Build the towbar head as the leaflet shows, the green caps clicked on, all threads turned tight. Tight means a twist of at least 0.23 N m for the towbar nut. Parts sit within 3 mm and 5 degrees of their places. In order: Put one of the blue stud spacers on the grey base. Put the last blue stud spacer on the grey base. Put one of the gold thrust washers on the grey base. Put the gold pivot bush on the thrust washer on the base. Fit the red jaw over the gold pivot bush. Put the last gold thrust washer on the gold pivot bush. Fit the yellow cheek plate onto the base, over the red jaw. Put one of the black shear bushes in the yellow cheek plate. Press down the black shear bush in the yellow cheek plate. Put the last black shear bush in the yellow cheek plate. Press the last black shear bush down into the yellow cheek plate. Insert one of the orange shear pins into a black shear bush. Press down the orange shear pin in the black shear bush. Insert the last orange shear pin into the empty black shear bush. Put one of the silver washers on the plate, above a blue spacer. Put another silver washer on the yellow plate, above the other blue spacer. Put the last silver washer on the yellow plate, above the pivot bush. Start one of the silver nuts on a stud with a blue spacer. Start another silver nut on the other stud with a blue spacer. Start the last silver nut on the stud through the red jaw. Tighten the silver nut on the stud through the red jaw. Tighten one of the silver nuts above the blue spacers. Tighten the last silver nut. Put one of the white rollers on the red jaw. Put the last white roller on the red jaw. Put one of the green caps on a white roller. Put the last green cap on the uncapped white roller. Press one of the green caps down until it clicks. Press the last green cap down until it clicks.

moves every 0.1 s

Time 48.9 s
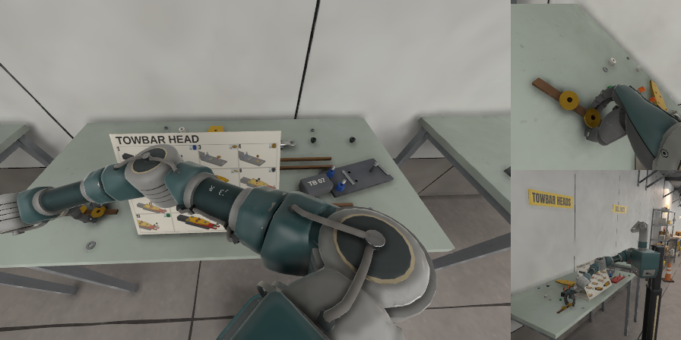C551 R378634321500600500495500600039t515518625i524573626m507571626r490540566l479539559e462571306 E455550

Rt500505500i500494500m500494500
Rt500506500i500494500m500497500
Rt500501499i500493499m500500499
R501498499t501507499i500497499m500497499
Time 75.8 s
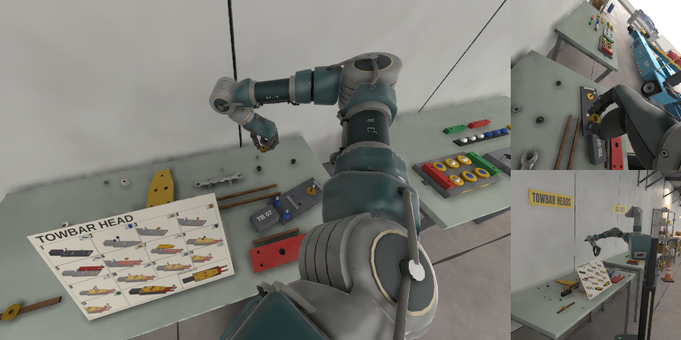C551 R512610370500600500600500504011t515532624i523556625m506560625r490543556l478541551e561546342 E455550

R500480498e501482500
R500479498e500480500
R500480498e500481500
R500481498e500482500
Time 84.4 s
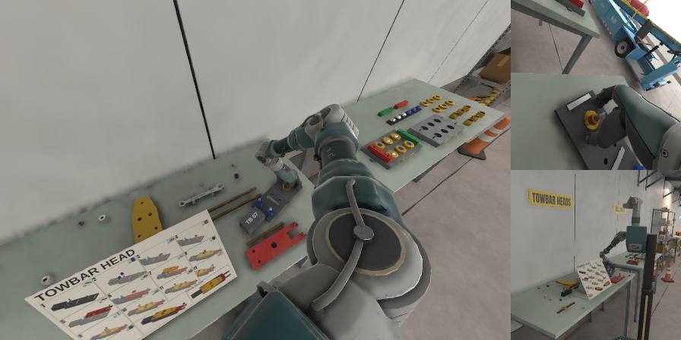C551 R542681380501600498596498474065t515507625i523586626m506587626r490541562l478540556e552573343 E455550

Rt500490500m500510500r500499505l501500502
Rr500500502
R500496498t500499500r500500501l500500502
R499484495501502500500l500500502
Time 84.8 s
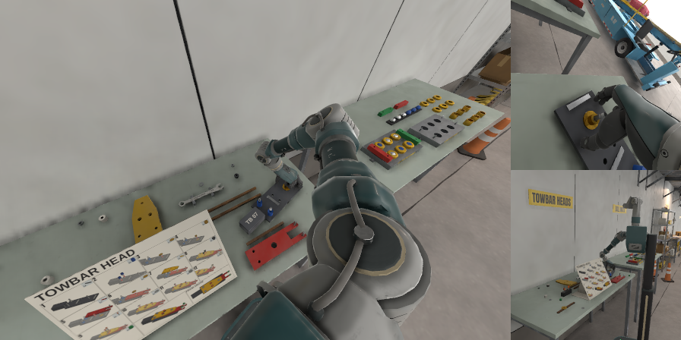C551 R542680380501600498596498473079t515499624i523594625m506594626r490540566l478540558e552573343 E455550

R498472489501505500500
R494473472500509500500
R489482455500513500500
R485490446500515500500
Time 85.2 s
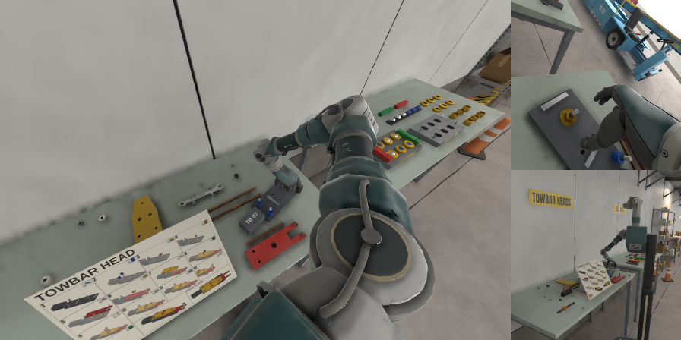C551 R538670367501600499591499459079t515499624i523594625m506594626r490540566l478540559e560567342 E455550

R485493445501516500500
R485494445500516500500
R485494444500515500500
R485495444500516500500e508497497
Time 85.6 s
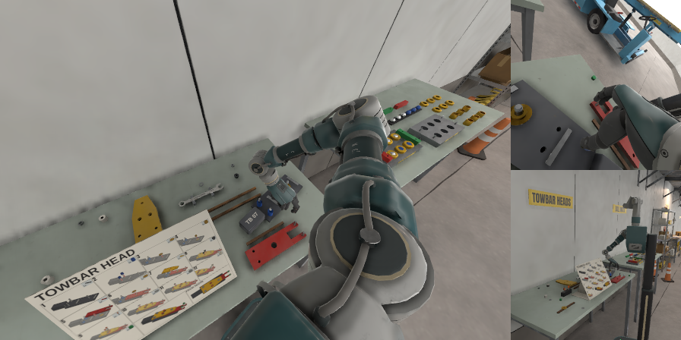C551 R532668345500600500580499440079t515499624i523594625m506594626r490540566l478540559e566566340 E455550

R486496444500516500500e505498498
R486497444500516500500
R486500444500516500500
R486508446500515501500
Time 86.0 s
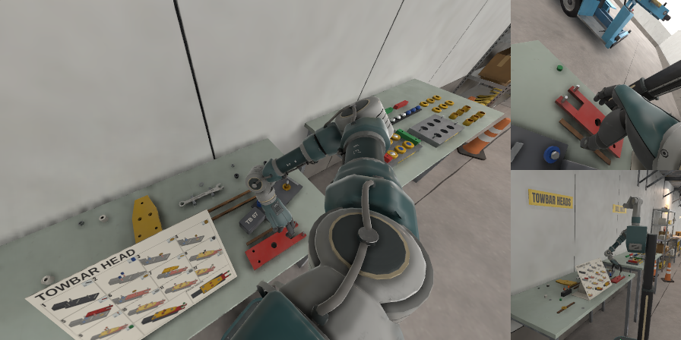C551 R527668322501600500564500423079t515499624i523594625m506594626r490540566l478540559e567566340 E455550

R487516451500515501500
R491522466500512500500
R495524482500508500500
R499517493500504501500
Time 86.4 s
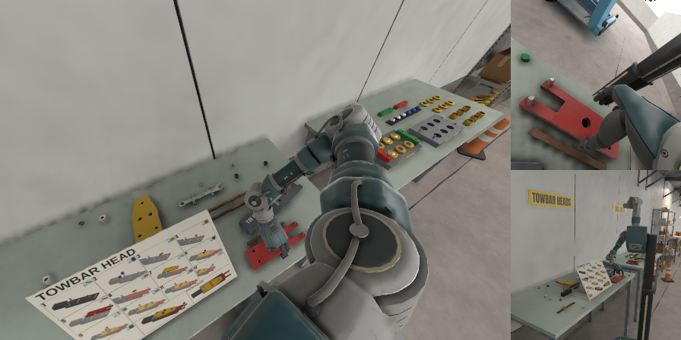C551 R523677310501600500552500415079t515499624i523594625m506594626r490540566l478540559e563572340 E455550

R500507497500502501500
hold
hold
hold
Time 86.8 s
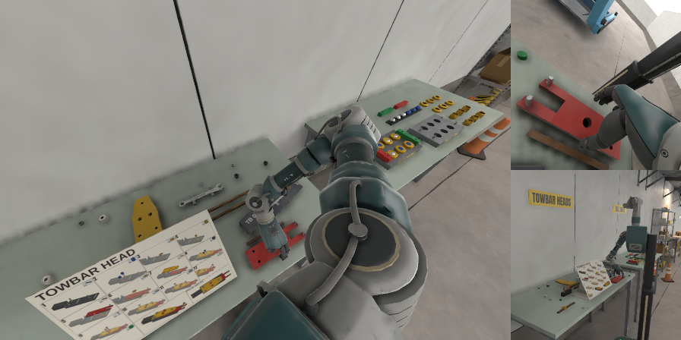C551 R523677310500600500551500414079t515499624i523594625m506594626r490540566l478540559e563573340 E455550

R500507501500501500500t500502500i500499500m500499500
R500514503t500509501i500496501m500496500r500500499l501500499e492505502
R500514502t500503500i500498500m500498500r499500500l501499501e492505502
R500510501500500500500t500499500i501500500m501500500e495504501
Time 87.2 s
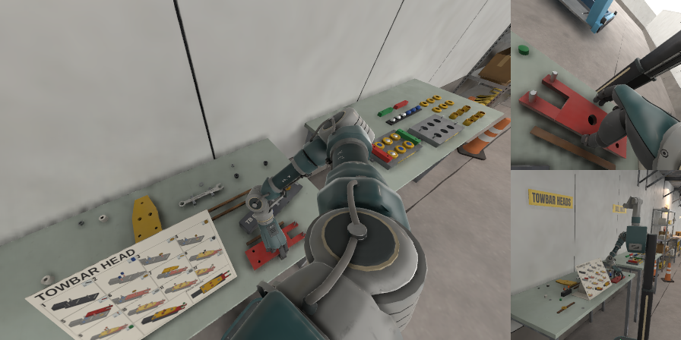C551 R523682311500600500550500414071t515505625i523591626m506591626r490540566l479539559e561574341 E455550

R501508499i500502499r500500501e497504500
R500507498m500501500
R500505498
R500504499
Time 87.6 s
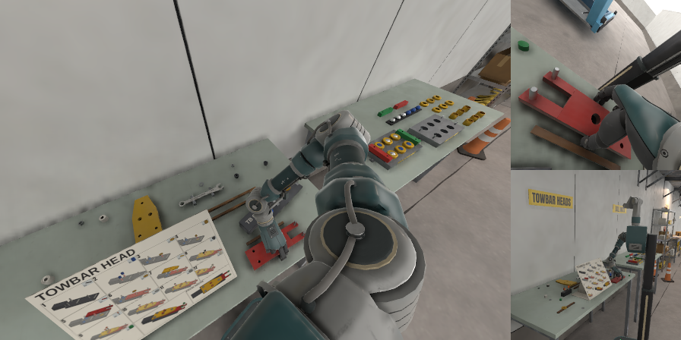C551 R523685311500600500550500413076t515501625i523593625m506592626r490540566l479539560e559576341 E455550

hold
hold
hold
Rt500503500i500494501m500495500
hold
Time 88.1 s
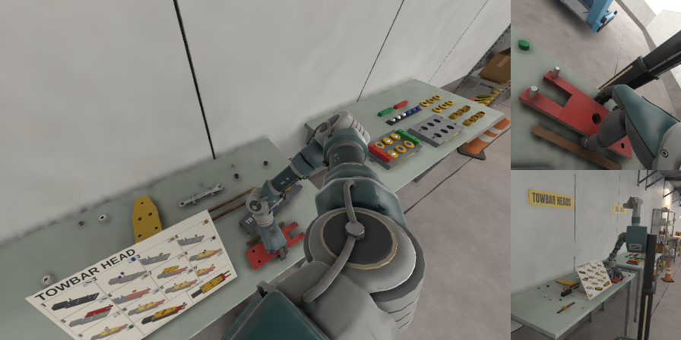C551 R523685311500600500550500413072t515502625i523590626m506590626r490540566l479539560e559576341 E455550

Rt500503500i500494500m500495500
Rt500503500i500502500m500495500
Rt500508500i500498500m500496499r500500499l500500499
Rt501528498i499487500m500487498r500500497l500500498
Rt503546491i499477498m500478495l500500497
Rt504550488i499476497m500475494r500500497l501500497
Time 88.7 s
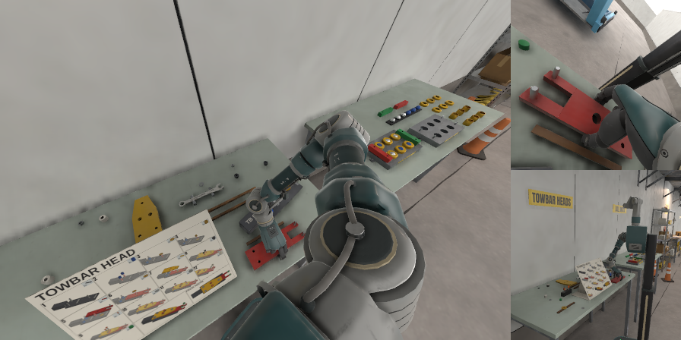C551 R523685311500600500550500413066t515506625i523587626m506587625r490540564l479539558e559576341 E455550

Rt504550486i498474496m499473493r500500497
Rr500500497l501501497
Rr500500497
Rr500500497l500500498
Rr500500497l500500498
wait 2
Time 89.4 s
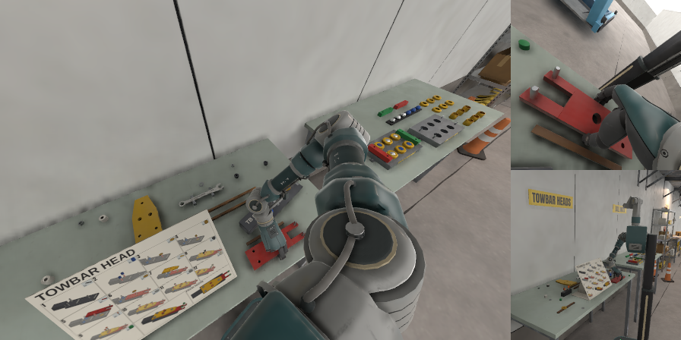C551 R523685311500600500550500414065t515507625i523587625m506587625r491540558l479539552e559576341 E455550

Rr499501499l500501499
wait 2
R500498498r500501499l500501499
R500494498
R500480498
R500464501r500502499
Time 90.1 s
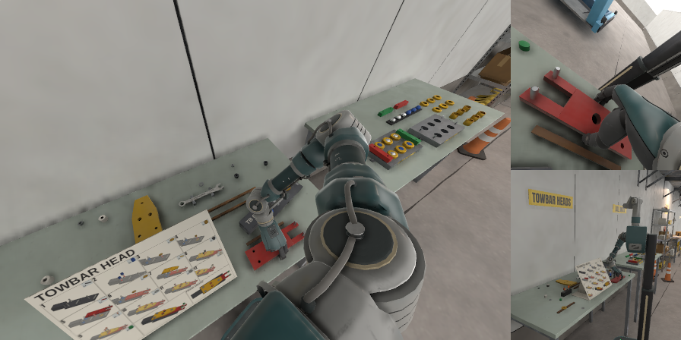C551 R524683311500600500550500414065t515506625i523587625m506587625r490541557l478541551e560575340 E455550

R503453514500497500500
R507448528500495500500
R511458542500494500500
R514472549500494500500
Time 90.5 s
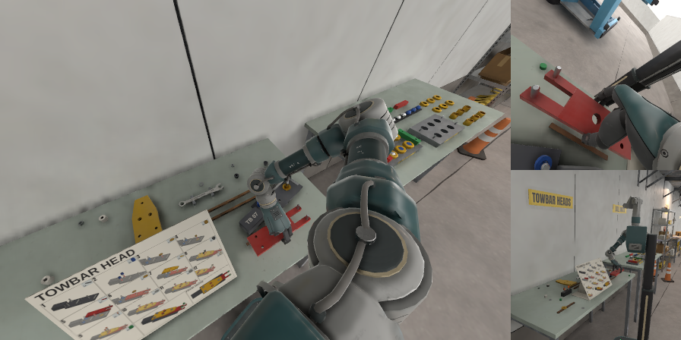C551 R526666322499600500555500417065t515506625i523587625m505587625r490543556l478541551e570566338 E455550

R515484553500494499500
R515488554500494500500e497495502
R514491554501494500500
R515492553501493500500
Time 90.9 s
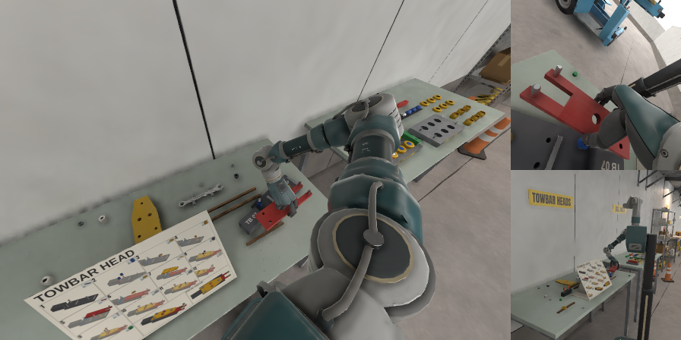C551 R532663345500600499562500422065t515506625i523587625m506587625r490543556l478541551e571563337 E455550

R515491553501493500500
R515491553501494500500
R514491553501494500500
R514493550501494499500
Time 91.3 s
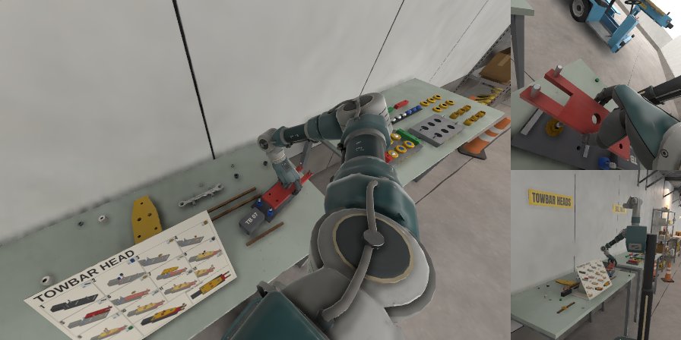C551 R539662367499600499569500428065t516506625i523587625m506587625r490543556l478541551e566564339 E455550

R511501538501495499500
R507509522501497500500
R503507508501498500500
R501499501
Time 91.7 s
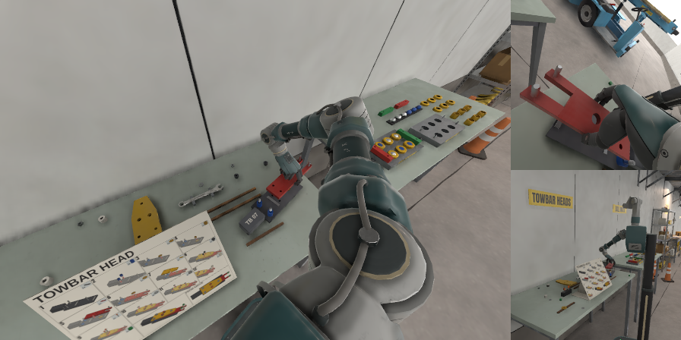C551 R542666379500600499573500432065t516506625i523587625m506586625r490543556l478541551e559568341 E455550

R500494498
R500494498
hold
hold
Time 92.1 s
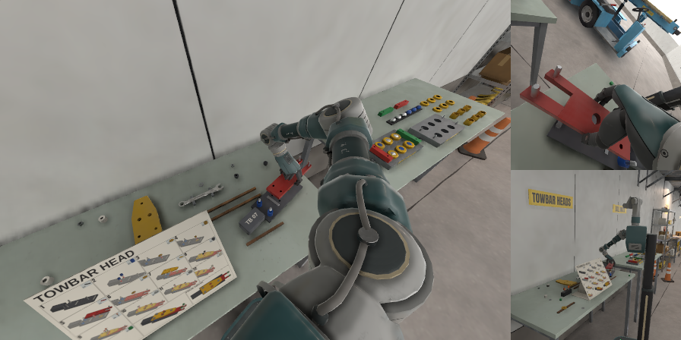C551 R542666379500600500573500432065t516506625i523587625m506586625r490543556l478541551e558568341 E455550

hold
hold
hold
hold
